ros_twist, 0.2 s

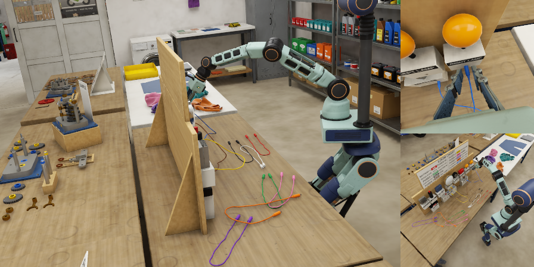R 823 -26 208, 59 9 -80, 38 -91 18, 28. Base. Camera 219 2096 855, 22 -91 -34, -97 -20 -10

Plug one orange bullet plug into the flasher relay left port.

twist: {linear: {x: -0.010, y: -0.004, z: 0.008}, angular: {x: 0.00, y: 0.00, z: 0.00}}
gripper: {position: 0.028}
cmd_vel: {linear: {x: 0.000, y: 0.000}, angular: {z: 0.00}}
